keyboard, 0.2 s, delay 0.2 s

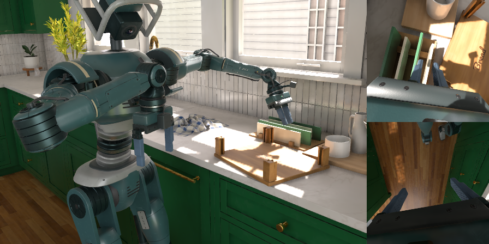R -86 346 922, 0 100 0, 56 0 83, 110. L 421 444 1512, 31 88 -37, -77 0 -64, 26. Base. Camera 545, -1 27 96, 100 4 0

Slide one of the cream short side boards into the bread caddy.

L> a1 f19
